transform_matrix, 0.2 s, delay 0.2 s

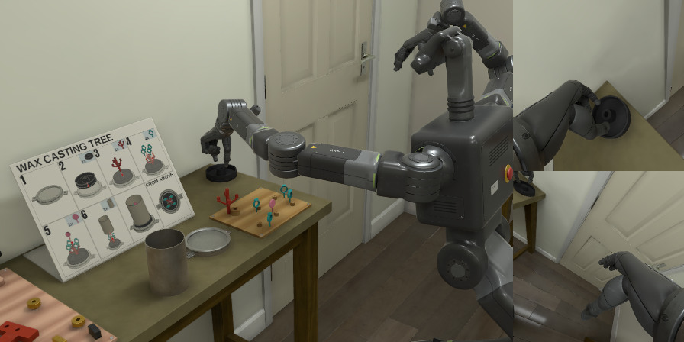R 346 -367 280, 0 0 -100, 100 0 0, 96, tips 15 -12 123, 21 106 124, 4 106 125, -13 107 122, -28 104 102. L 749 148 49, 0 -1 -100, -97 22 0, 26, tips 15 -19 124, 15 -75 126, 6 -44 74, -10 -40 66, -21 -39 60. Base. Camera -438 1416 787, 58 -70 -41, -78 -62 -4
right matrix: 0.000 1.000 -0.001 0.346 1.000 0.000 0.002 -0.367 0.002 -0.001 -1.000 0.280; gripper: 0.096; thumb: 0.015 -0.012 0.123; index: 0.021 0.106 0.124; middle: 0.004 0.106 0.125; ring: -0.013 0.107 0.122; little: -0.028 0.104 0.102
left matrix: -0.222 -0.975 0.001 0.749 -0.975 0.222 -0.005 0.148 0.005 -0.002 -1.000 0.049; gripper: 0.026; thumb: 0.015 -0.019 0.124; index: 0.015 -0.075 0.126; middle: 0.006 -0.044 0.074; ring: -0.010 -0.040 0.066; little: -0.021 -0.039 0.060
base: 0.000 0.000 0.000

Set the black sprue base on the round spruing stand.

right matrix: 0.000 1.000 -0.001 0.346 1.000 0.000 0.001 -0.367 0.001 -0.001 -1.000 0.280
left matrix: -0.222 -0.975 0.008 0.751 -0.975 0.222 0.000 0.148 -0.002 -0.007 -1.000 0.031; thumb: 0.015 -0.018 0.124; middle: 0.005 -0.044 0.073; ring: -0.011 -0.040 0.066; little: -0.022 -0.039 0.060
